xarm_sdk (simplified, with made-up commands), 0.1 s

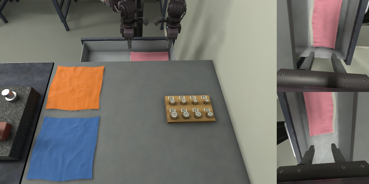R 272 16 937, 0 0 -100, 100 7 0, 46. L 256 235 936, 0 0 -100, -100 -7 0, 47. Base. Camera 974 97 1626, -49 -2 -87, -5 100 1
right.set_servo_cartesian([271.9, 16.0, 936.9, -179.9, -0.1, 93.7])
right.set_gripper_position(359)
left.set_servo_cartesian([256.1, 234.9, 936.4, 179.9, 0.0, -86.2])
left.set_gripper_position(360)
base.move(0.0, 0.0, 0.0)

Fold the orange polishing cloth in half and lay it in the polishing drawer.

right.set_servo_cartesian([282.6, 14.6, 951.4, -179.9, -0.1, 93.7])
right.set_gripper_position(390)
left.set_servo_cartesian([266.2, 232.7, 950.8, 180.0, 0.0, -86.2])
left.set_gripper_position(383)
base.move(0.1, 0.1, 0.0)
